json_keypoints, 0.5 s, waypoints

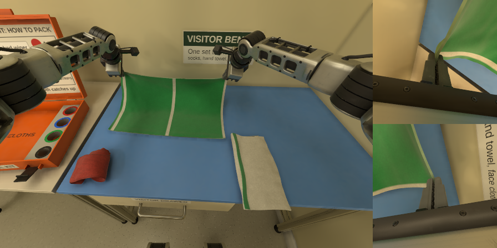R 707 -170 954, 57 12 -82, 82 -13 55, 2. L 731 290 955, 55 15 -83, -83 -5 -56, 3. Base. Head 0 48. Camera 119 0 1294, 67 0 -74, 0 -100 0
{"right": {"points": [639.4, -184.4, 1051.8, 698.3, -169.1, 947.8, 716.4, -171.9, 960.0]}, "left": {"points": [665.8, 272.7, 1054.0, 721.8, 289.9, 948.6, 740.6, 291.0, 961.3]}, "base": [0.0, 0.0, 0.000], "head": [0.000, 0.837]}

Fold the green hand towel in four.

{"right": {"points": [627.4, -181.2, 1053.6, 684.3, -165.7, 948.4, 704.6, -168.8, 961.8]}, "left": {"points": [659.2, 276.2, 1055.5, 715.4, 293.3, 950.4, 733.0, 294.4, 962.1]}, "base": [0.1, 0.0, 0.000]}
